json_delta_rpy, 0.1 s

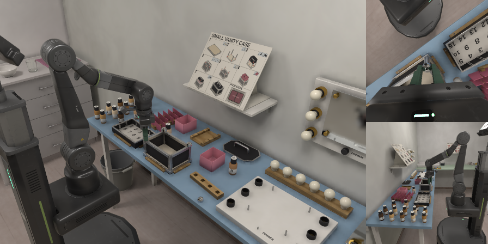R 348 -99 107, 0 1 -100, 52 85 0, 24. Base. Camera -386 -1127 908, 60 63 -50, 73 -69 0

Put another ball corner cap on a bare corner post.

{"arm": {"grip": 0.34}}
